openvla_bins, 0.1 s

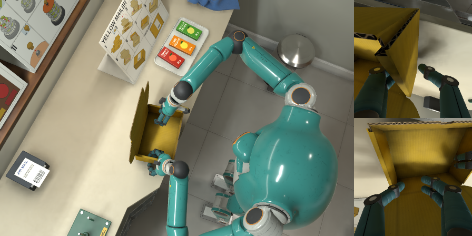R -71 -9 1551, -40 39 83, -16 86 -49, 34, tips 0 -26 146, 12 25 147, -12 25 147. L -109 182 1560, -50 -5 86, -29 95 -12, 20, tips 0 20 145, 12 -18 147, -12 -18 147. Base. Camera 2390, 9 -33 -94

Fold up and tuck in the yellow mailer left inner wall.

132 119 134 129 122 132 70 128 128 128 128 128 128 128 128 128 127 128 127 129 129 133 41 128 128 128 128 128 128 128 128 128 128 128 128
